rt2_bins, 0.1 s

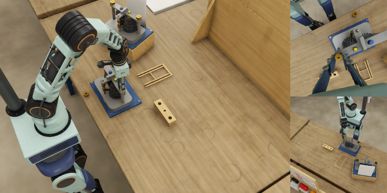R 380 80 176, 0 0 -100, 15 99 0, 26. Base. Camera 46 -723 1301, 29 50 -81, 87 -50 0

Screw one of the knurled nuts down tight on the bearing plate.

0 128 128 128 127 129 82 254 128 128 128
